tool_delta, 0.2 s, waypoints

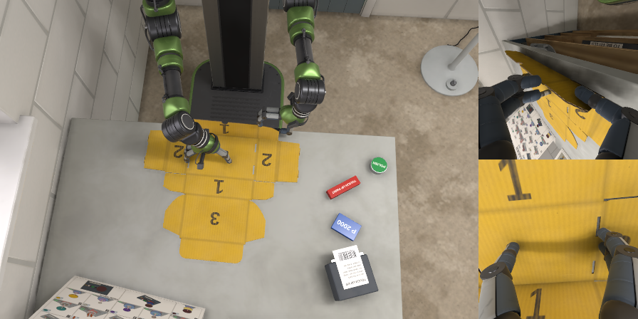R -116 1418 460, -2 100 -8, -100 -1 9, 124, tips 0 -72 146, 12 67 147, -12 71 146. L 74 1383 557, -75 65 -8, 65 73 -21, 46, tips 0 32 130, 12 -31 131, -12 -32 131. Base. Camera 1435, -1 95 31, 100 1 0

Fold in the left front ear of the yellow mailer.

R496502512499500499485t500508502i500496501m500493502 L461485511498500503499t500500500i500500500m500500500 B499500500
